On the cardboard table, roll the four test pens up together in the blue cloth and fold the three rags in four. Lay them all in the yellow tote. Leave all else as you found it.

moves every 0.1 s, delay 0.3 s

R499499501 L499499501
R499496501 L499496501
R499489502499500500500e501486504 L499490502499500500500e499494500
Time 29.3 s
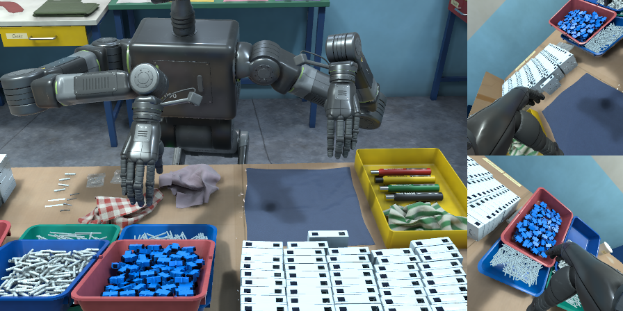C532 R452656473500600500489500401096t515488623i521606624m504606625r487607622l472604602e377618514 L555651511500600500512500599096t515512623i521394624m504394625r487393622l472396602e592662573

R500480502e501473508 L499481502e498486501
R500473503e501465511 L499474503e498478502
R499471503e502465510 L499471503e501472501
R499472501e502469509 L499471501e502472500
R499474500e502471508 L499473499e502473501
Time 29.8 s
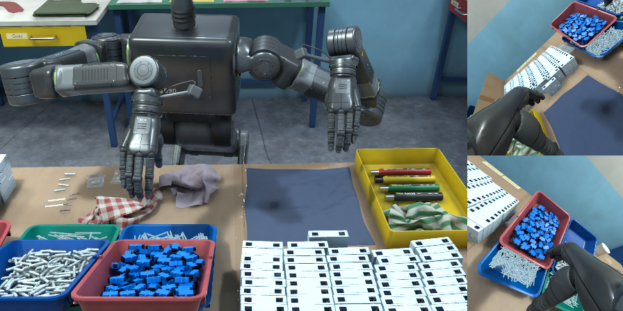C532 R452647474500600499489499401096t515488623i521606624m504606625r487607622l472604602e377609517 L555643512500600499512501599096t515512623i521394624m504394625r487393622l472396602e592656573

R499477500e502473508 L499476499e500476503
R499478500e502474507 L499478501e500478504
R499479500e502475506 L499478501e499479503
R499479500e502475506 L499478500e500478503
R499480500e502475506 L499478499e499478503
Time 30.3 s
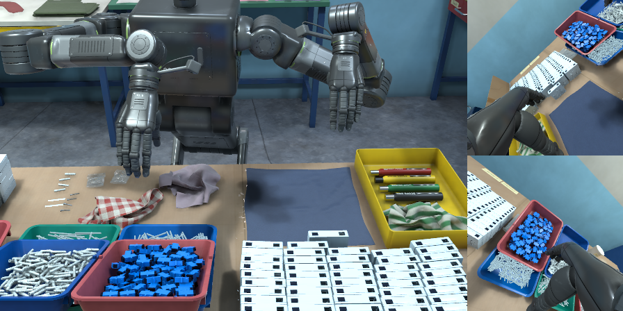C532 R452634474500600499489499401096t515488623i521606624m504606625r487607622l472604602e378594522 L555631512500600499512501599096t515512623i521394624m504394625r487393622l472396602e593642573

R499482500e502476505 L499481500e498480503
R499485500e502478504 L499484500e497484504
R498492500501500500500e501486503 L498491500501500500500e497492501
L498497500e498498500
hold
